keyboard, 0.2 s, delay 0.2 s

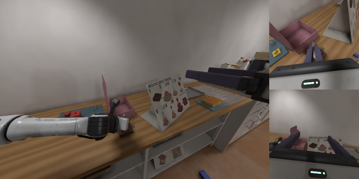R 233 76 305, -48 7 87, 88 4 48, 128. L -59 382 408, 21 61 76, 96 0 -27, 8. Base. Camera 462, 0 42 91, 100 0 0

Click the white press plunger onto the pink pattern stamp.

L> f7 x8
